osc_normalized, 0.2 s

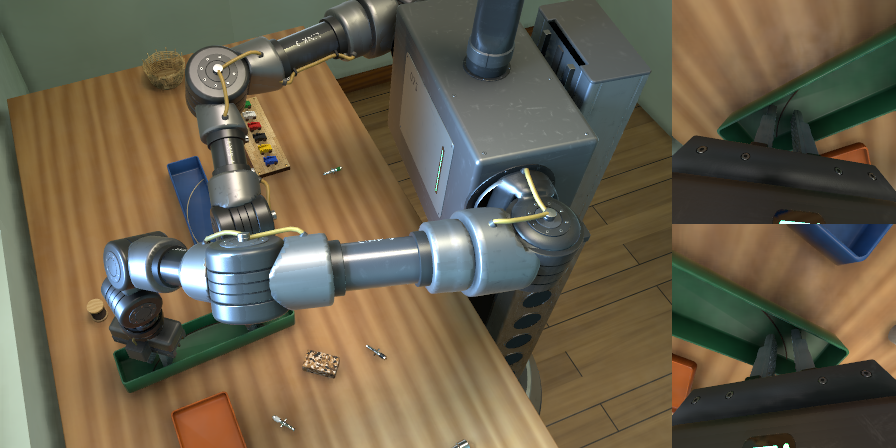R 444 64 18, 0 0 -100, -62 -79 0, 22. L 625 99 18, 0 0 -100, -86 51 0, 22. Base. Camera 459 719 1142, -15 -59 -79, -97 25 0

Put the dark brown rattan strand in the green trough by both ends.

[-0.005, 0.001, 0.105, 0.000, 0.000, 0.000, 0.44, 0.001, -0.001, 0.100, 0.000, 0.000, 0.000, 0.44, 0.000, 0.000, 0.000]
